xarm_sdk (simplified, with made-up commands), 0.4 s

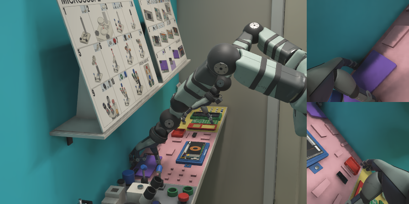R 501 -170 60, 3 0 -100, 100 1 3, 81, tips 12 -22 97, 17 100 98, 3 101 99, -11 102 95. L 617 169 17, 0 0 -100, -100 -2 0, 81, tips 13 7 104, 19 -86 105, 6 -86 105, -9 -34 55. Base. Camera 210 1266 591, 31 -91 -28, -95 -31 -5
right.set_servo_cartesian([500.9, -170.3, 60.2, 178.0, -0.1, 90.6])
right.set_gripper_position(850)
right.move_thumb(12.4, -21.6, 96.7)
right.move_index(17.5, 100.3, 97.7)
right.move_middle(3.3, 101.1, 98.6)
right.move_ring(-10.5, 101.7, 95.0)
left.set_servo_cartesian([617.2, 169.1, 17.1, 179.9, 0.3, -89.0])
left.set_gripper_position(850)
left.move_thumb(12.8, 7.4, 103.9)
left.move_index(19.5, -86.1, 105.2)
left.move_middle(5.7, -85.9, 105.2)
left.move_ring(-8.6, -33.7, 55.2)
base.move(0.0, 0.0, 0.0)

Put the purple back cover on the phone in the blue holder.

right.set_servo_cartesian([500.8, -170.3, 60.3, 178.0, -0.1, 90.6])
right.move_thumb(12.0, -21.2, 96.7)
right.move_index(17.5, 100.9, 96.9)
right.move_middle(3.3, 101.1, 98.5)
right.move_ring(-10.7, 102.1, 94.7)
left.set_servo_cartesian([616.4, 169.0, 13.6, 179.9, 0.3, -89.0])
left.set_gripper_position(753)
left.move_thumb(12.6, 1.0, 104.9)
left.move_index(19.5, -81.6, 105.1)
left.move_middle(5.7, -81.4, 105.2)
left.move_ring(-8.6, -33.7, 55.3)
base.move(0.0, -0.2, 0.0)
